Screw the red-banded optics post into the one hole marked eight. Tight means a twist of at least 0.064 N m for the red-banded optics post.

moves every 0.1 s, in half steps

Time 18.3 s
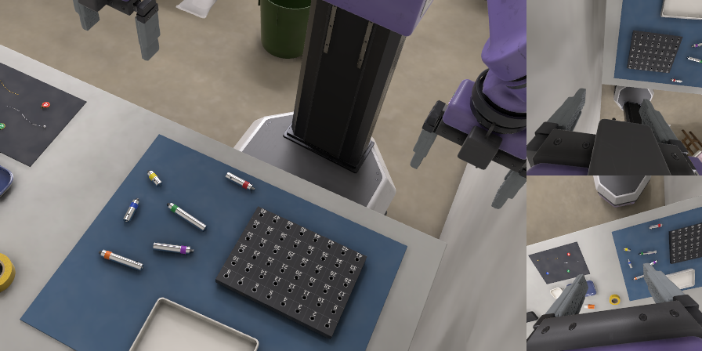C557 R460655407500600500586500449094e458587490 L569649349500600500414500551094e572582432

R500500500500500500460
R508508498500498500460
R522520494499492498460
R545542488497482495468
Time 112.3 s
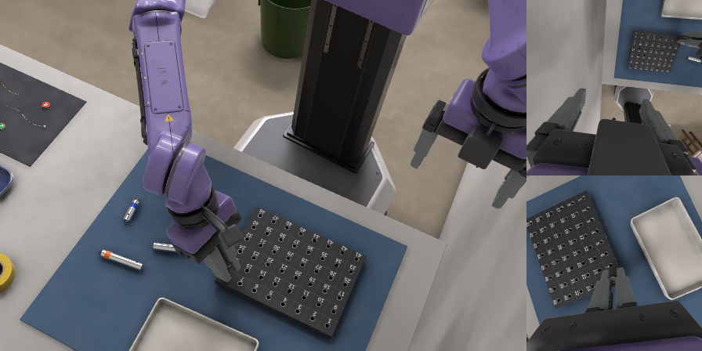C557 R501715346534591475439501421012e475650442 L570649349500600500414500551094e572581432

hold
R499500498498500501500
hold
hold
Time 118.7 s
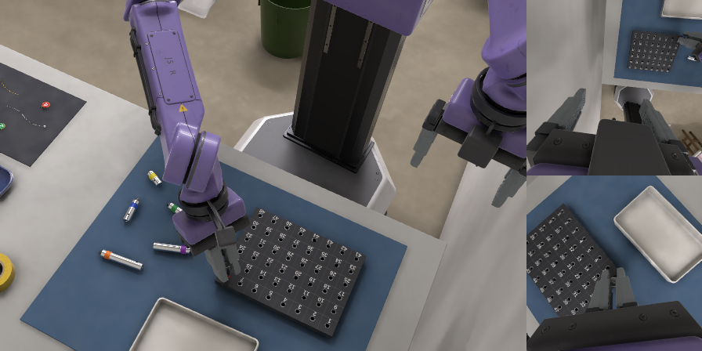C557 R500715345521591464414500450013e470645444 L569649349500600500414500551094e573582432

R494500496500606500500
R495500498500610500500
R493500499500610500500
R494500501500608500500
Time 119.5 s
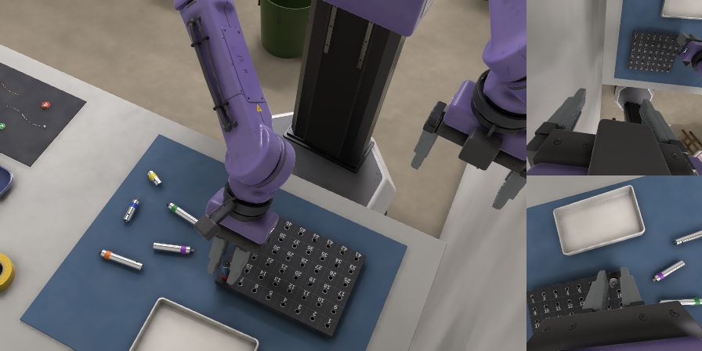C557 R499715345481591462410500545024e485637440 L570650349500600500414500551094e573582432

R504500500500418500500
R504500500500400500500
R504500500500392500500
R506498499499388498500
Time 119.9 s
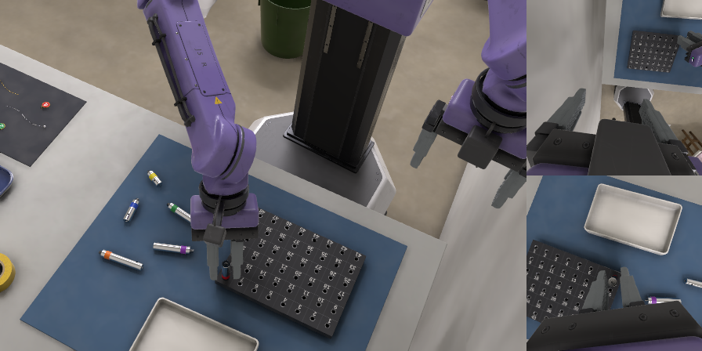C557 R500715345506591459402499483024e473638443 L569649349500600500414500551094e573582432

R507498501499390498500
R504500503499394498500
R504500503499412498500
R504500503499432498477
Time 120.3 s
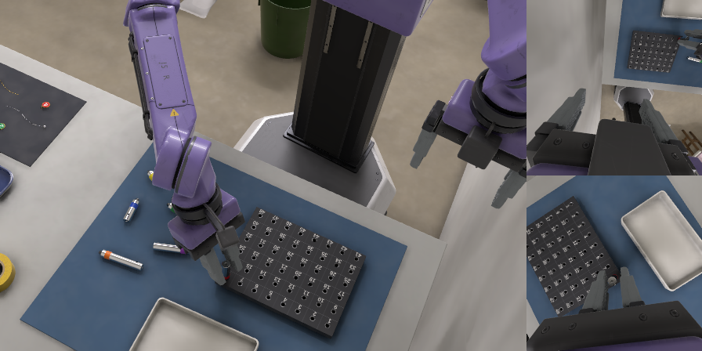C557 R500715345530591471431500428021e471647443 L569649349500600500414500551094e573582432

R504500503499460498500
hold
hold
hold
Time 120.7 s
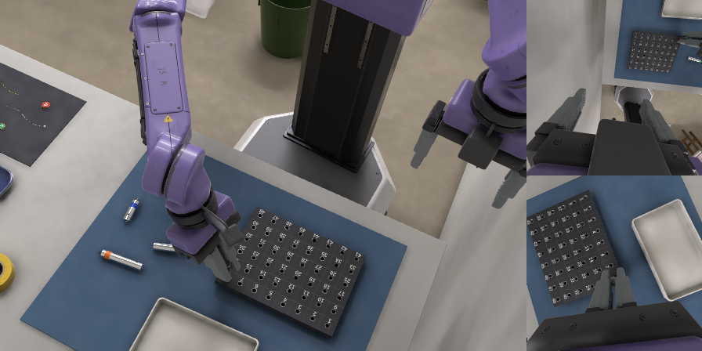C557 R501715346534591475440500420012e475650442 L569649349500600500414500551094e573582432

hold
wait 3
R499502498
hold
hold
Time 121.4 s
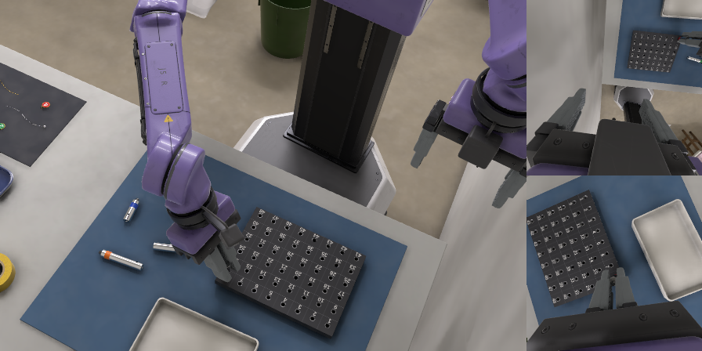C557 R501715346534591475440500420012e475650442 L570649349500600500414500551094e573582432

hold
R498502496500530500500
R496502495500562500500
R495502494500592500500
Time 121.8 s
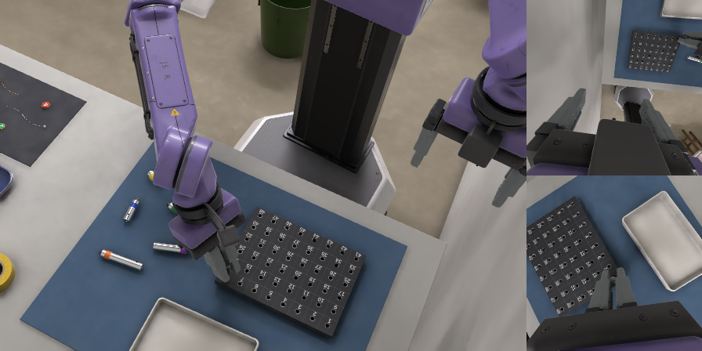C557 R501715346527591467422500437012e471648443 L570649350500600500414500551094e573582432

R496502495500604500500
R494502496500610500500e521438497
R494502496500612500500
R493502499502614499500
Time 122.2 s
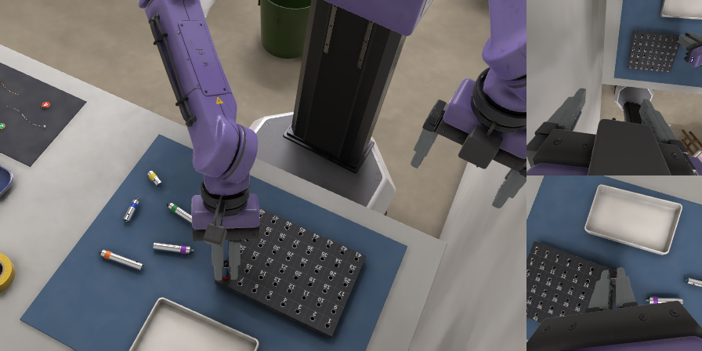C557 R500715345499591458400500502012e473637443 L570649349500600500414500551094e573582432

R494502501500614500500
R495502503500594500500
R496502502500566500511
R500502500499510498500
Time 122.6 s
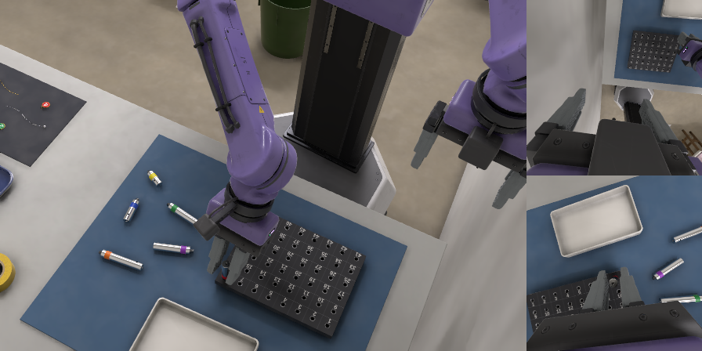C557 R499716345477591465415499553023e486637440 L570650349500600500414500551094e572582432

R504500498499458498500
R502498499500416500500
R504498500500396500500
R505500502499388498500
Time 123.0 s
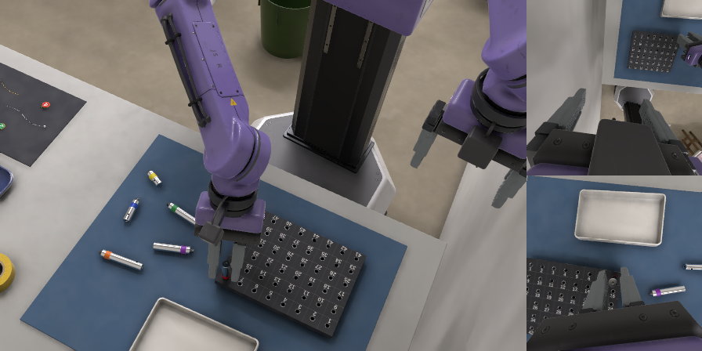C557 R499715345498591458400499504023e477637442 L569649349500600500414500551094e573582432

R507500501499386498500
R504500500499388498500
R504498500499392498500
R504500503499410498500
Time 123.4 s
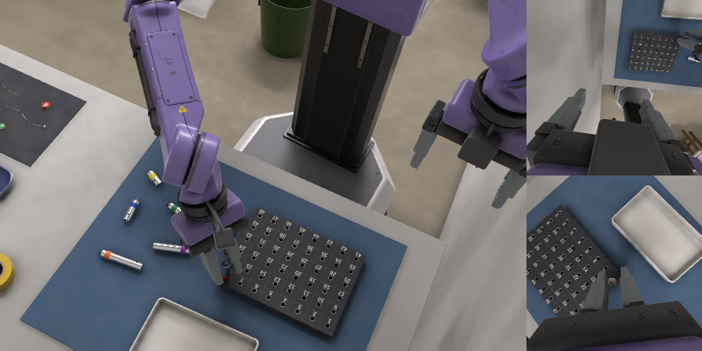C557 R500715345526591467422500438023e470645444 L569649349500600500414500551094e573582432

R504500505499430498477
R504500503499458498500
R503500501500480500500
hold
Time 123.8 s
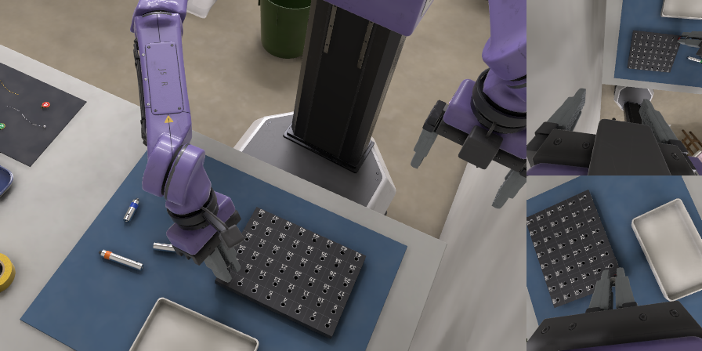C557 R501715346534591475440500420012e475650442 L570649349500600500414500551094e573582432

hold
hold
R498500496500532500504
R496500495500564500500
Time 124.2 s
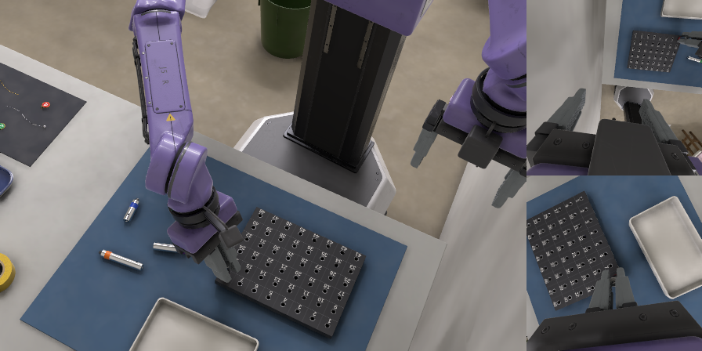C557 R501715346531591471431500427012e474650442 L570649349500600500414500551094e573582432

R496500495500590500500
R494500496500602500500
R494500496500610500500
R493500499500612500500
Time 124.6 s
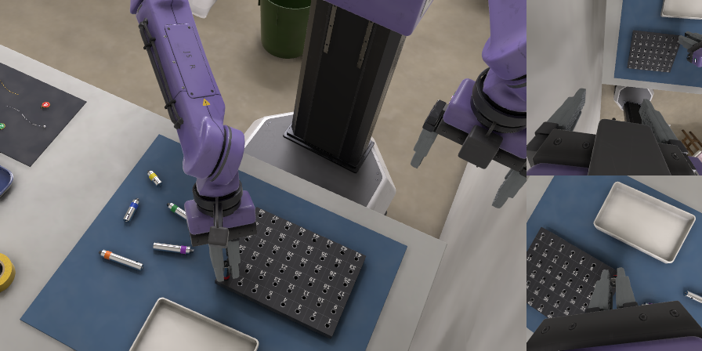C557 R500715345506591458401500484013e470641444 L570649349500600500414500551094e573582432

R493500499500614500500
R494500501500614500500
R494500501500594500500
R496500502499564498511
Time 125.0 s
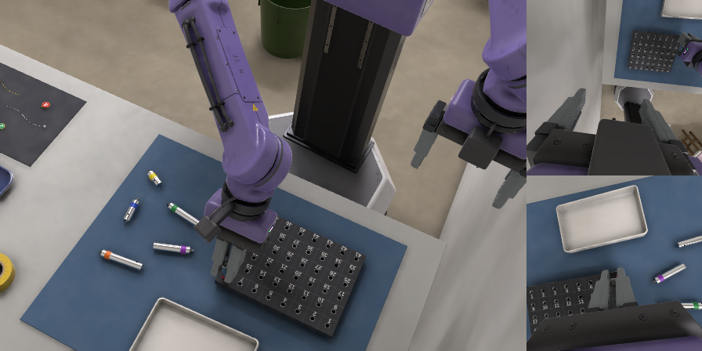C557 R499715345480591463412500548015e483638440 L570649349500600500414500551094e573582432

R500500500499510498500e511496499
R503502501500458500500
R503500501500416500500
R504498500500396500500
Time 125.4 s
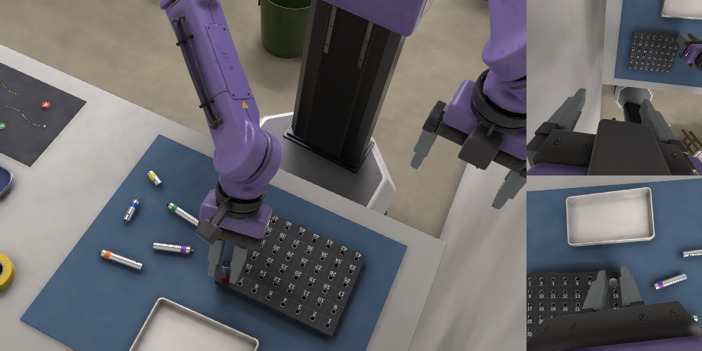C557 R499716345491591459402500521024e480636441 L570649349500600500414500551094e573582432

R506498499499388498500
R506500499499386498500
R504500500499388498500
R504500503499392498500
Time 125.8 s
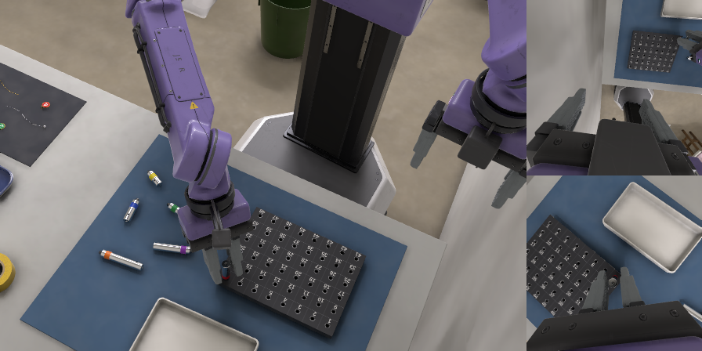C557 R500715345520591464413500451024e469643444 L569649349500600500414500551094e573582432

R504500503499410498500
R504500503499430498477
R504500503499458498500
hold
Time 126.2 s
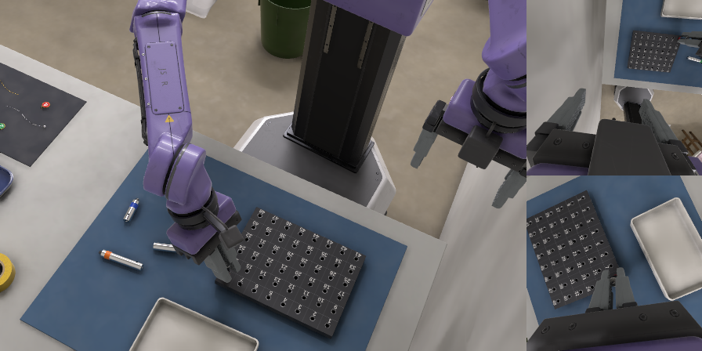C557 R501715346534591475439500421012e475650442 L570649349500600500414500551094e573582432

R499500498500494500500
hold
hold
hold
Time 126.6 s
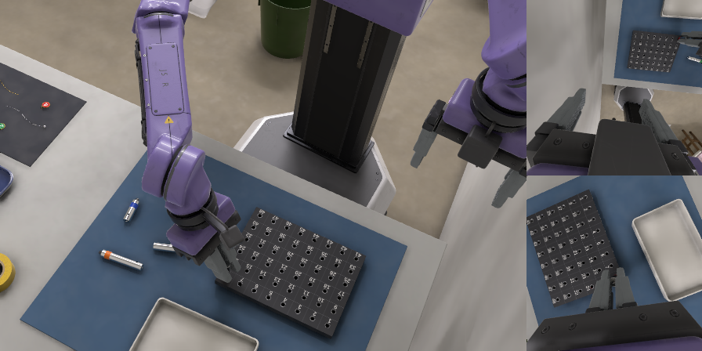C557 R501715346534591475440500420012e476651442 L569649349500600500414500551094e573582432

R496500497500532500504
R496500495500564500500
R494500496500592500500
R494500496500602500500
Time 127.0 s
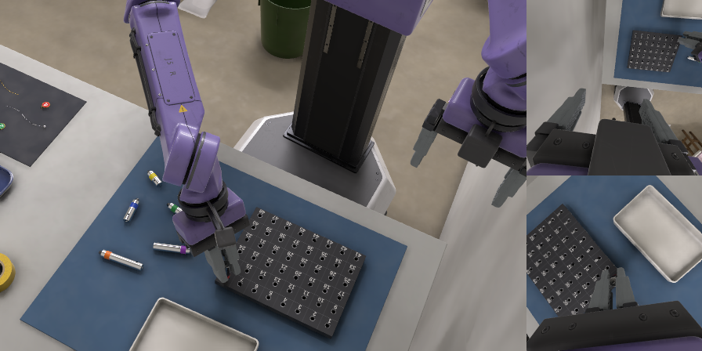C557 R500715345521591463413500451013e470646444 L569649349500600500414500551094e573582432

R494500496500610500500e518442496
R494500496500612500500
R493500499500614500500
R494500501500612500500
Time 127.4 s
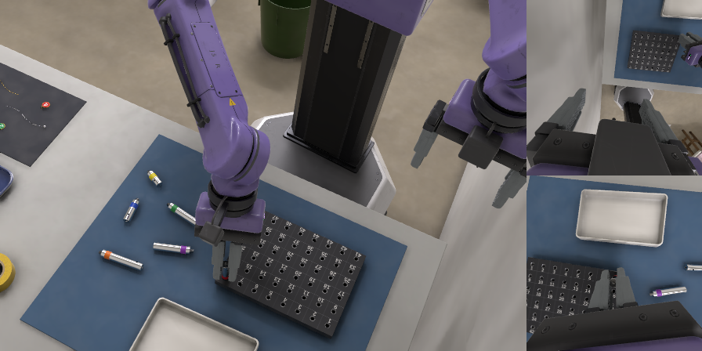C557 R499715345491591459402500521013e476637442 L570649349500600500414500551094e573581432

R495500503500594500500
R496500502500566500511
R498500501500514500500
R502500499500468500500
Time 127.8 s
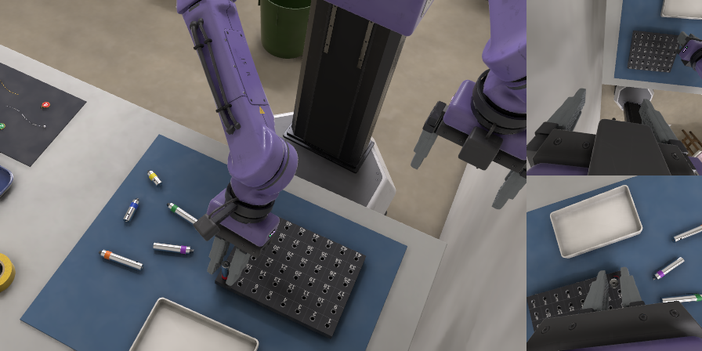C557 R499715345479591464413499550024e486638440 L570650349500600500414500551094e572581432

R503500501500432500500
R504500500499416498500
R504498500499408498500
R504500500499408498500
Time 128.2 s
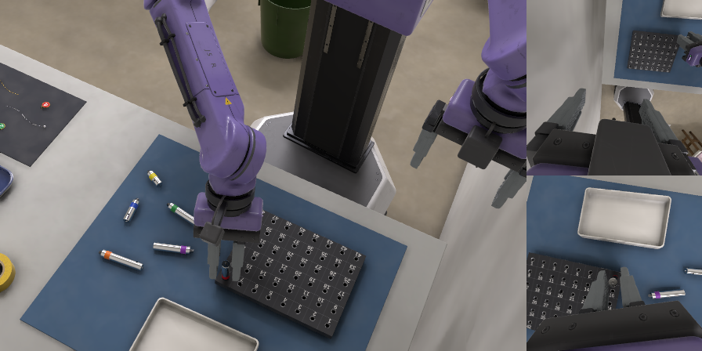C557 R500715345500591458400500499024e475637442 L569649349500600500414500551094e573581432

R504500500499424498500
R503500501499446498477
R500500500500492500500
R497500499500536500500e520478495
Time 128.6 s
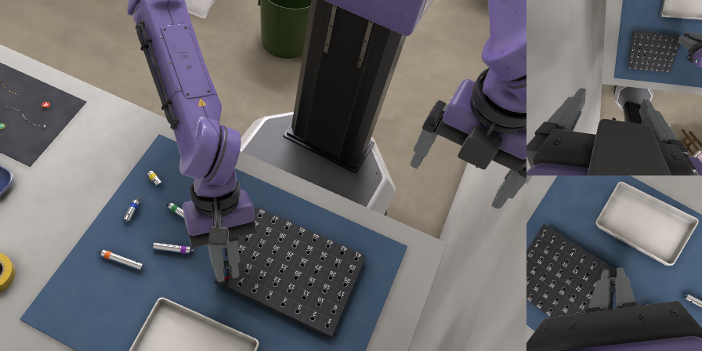C557 R500715345511591459403500474012e469641444 L570649349500600500414500551094e573581432

R495500498500570500500
R495500498500586500500
R494500501500592500500
R496500500500592500500
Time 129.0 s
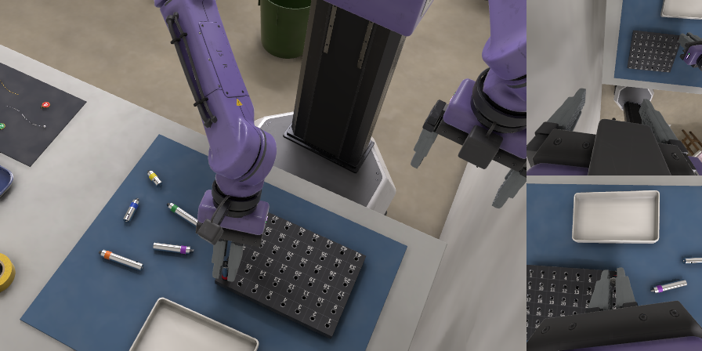C557 R499715345491591459402500521012e478636442 L570649349500600500414500551094e573582432

R496500500500576500500
R497500499500552500511
R499500498500500500500
R502502499500450500500
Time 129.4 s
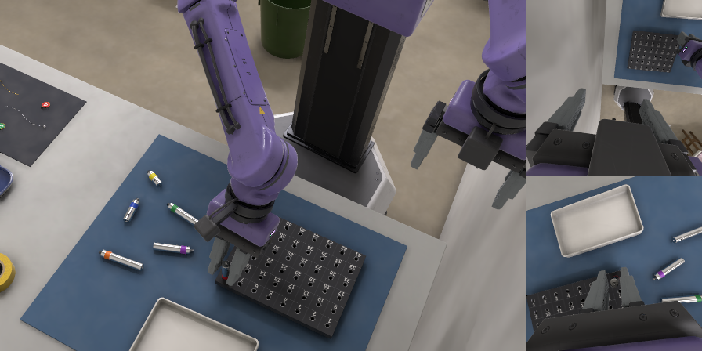C557 R499715345479591463412499548023e486638440 L570650349500600500414500551094e573582432

R503500501499408498500
R505498502499388498500
R506498499499382498500
R506498499499386498500
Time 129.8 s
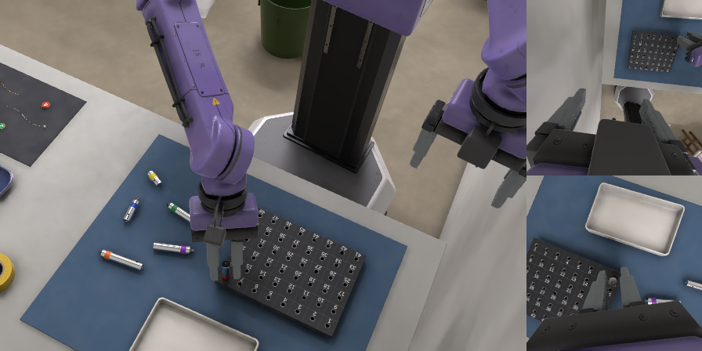C557 R500715345508591459402500480023e472639443 L569649349500600500414500551094e573582432

R504500500499402498500
R504500503499424498477
R503500501499452498500
hold
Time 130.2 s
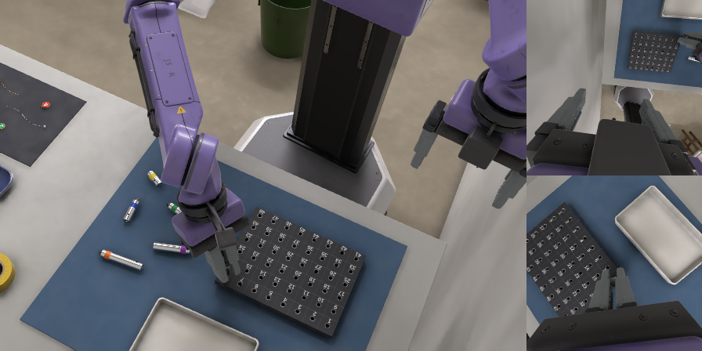C557 R501715345525591467420500440012e470646444 L570649349500600500414500551094e573582432

hold
hold
hold
R499500498499480498512
R500500500499462498500
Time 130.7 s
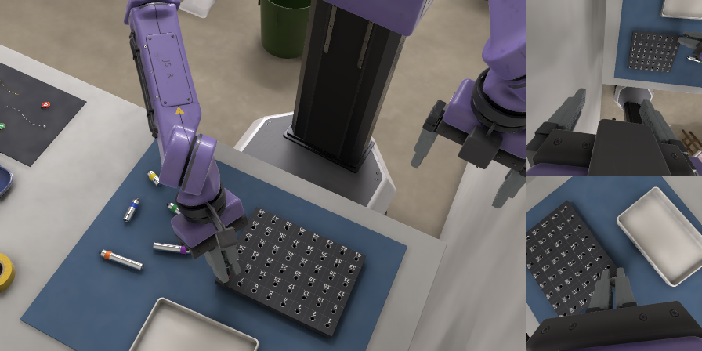C557 R501715345527591468423500436022e470647443 L570649349500600500414500551094e573582432

R501500502500458500500
R503500501500472500485
R500498500500512500500
R499498498500552500500
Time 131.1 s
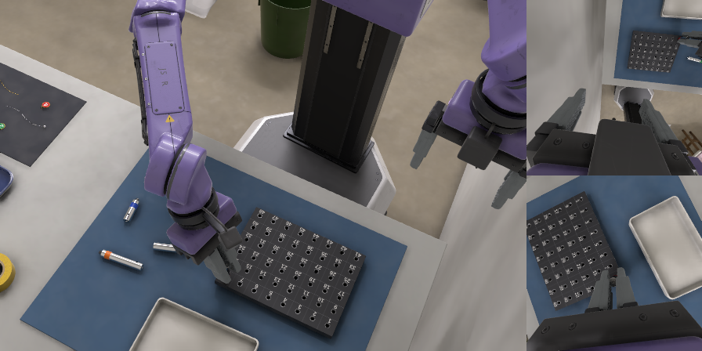C557 R501715345532591473434501425012e474650442 L570649349500600500414500551094e573582432

R494500496498586501500
R494500496500602500500
R492500497500610500495
R495500498500612500500
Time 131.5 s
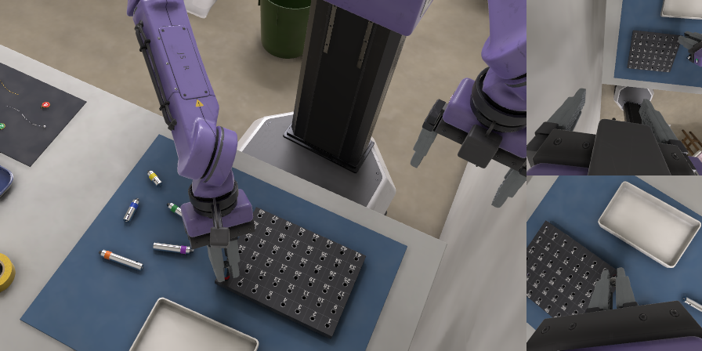C557 R500715345510591459403500476013e470641444 L569649349500600500414500551094e573582432

R493500499500614500500
R494500501500612500500
R495500503500594500500
R496500502500566500511
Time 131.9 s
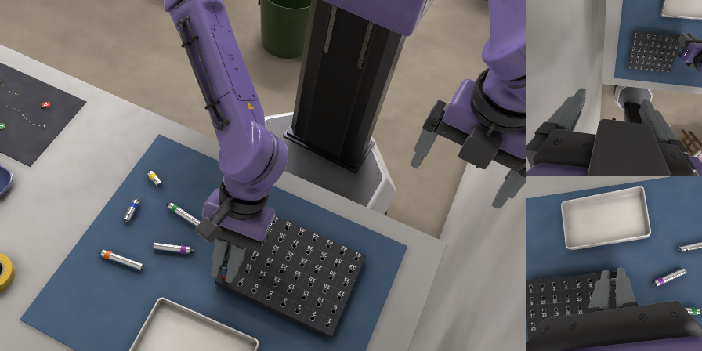C557 R499715345481591462410499543013e483638440 L570649349500600500414500551094e573582432

R500500500499514498500e514498498
R502500499499464498500
R503500501500424500500
R503500501500406500500
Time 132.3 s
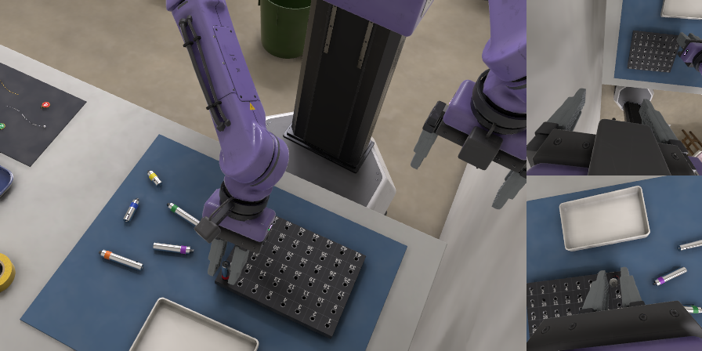C557 R499716345486591460406500533024e480637441 L569649349500600500414500551094e573582432

R504498500500398500500
R506500499499400498500
R504500500499418498500
R503500501499444498477
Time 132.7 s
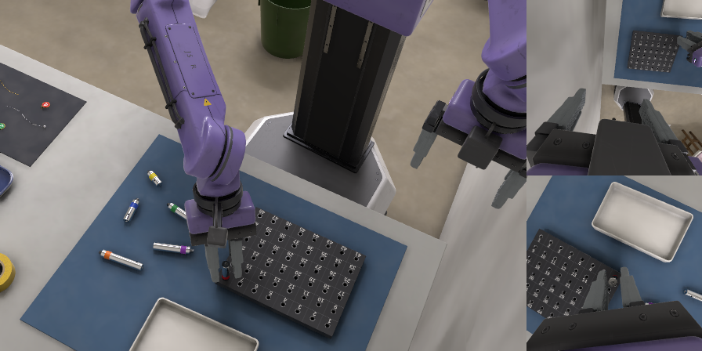C557 R500715345511591459404499472024e470641444 L569649349500600500414500551094e573582432

R500498500499492498500
R497498499500538500500
R495498498500574500500
R495500498500594500500
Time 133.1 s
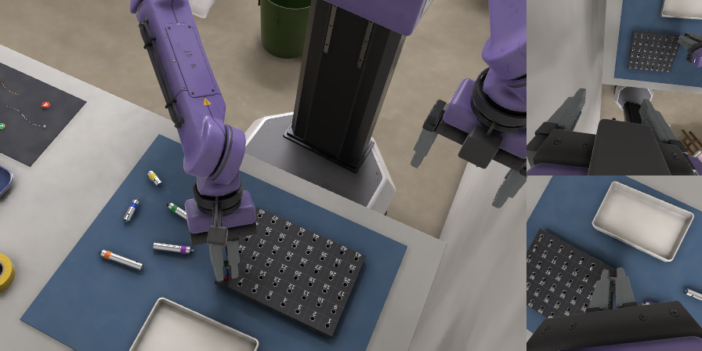C557 R500716345506591458401500484012e471640443 L570649349500600500414500551094e573582432

R495500498500602500500
R494500501500602500500e580488482
R496500500500584500500
R498500501500556500511
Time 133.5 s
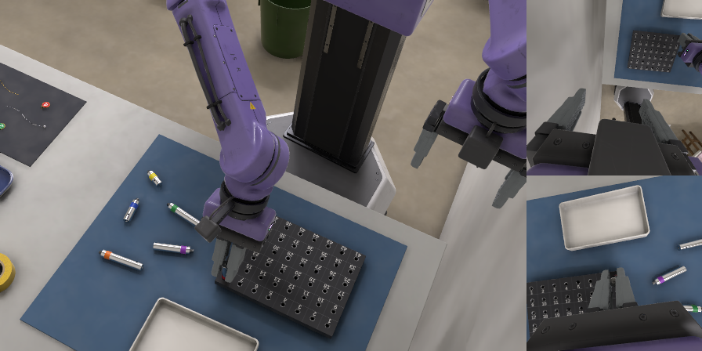C557 R499715345481591463411500545012e484637440 L570649349500600500414500551094e573582432

R499500498500502500500
R502500499500446500500
R502500499499404498500
R504498500499384498500
